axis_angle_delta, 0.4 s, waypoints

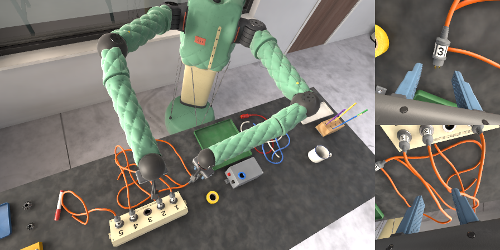R 984 -112 1114, -12 -8 -99, 58 -82 -1, 46. L 855 107 920, -1 0 -100, -66 -75 0, 50. Camera 1223 -14 1986, -51 0 -86, -18 98 11

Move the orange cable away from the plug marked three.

right position: 0.0 0.0 0.0; rotation: -0.23 0.46 0.86 0.1
left position: 0.2 -0.1 -4.6; rotation: 0.67 0.13 -0.73 0.7
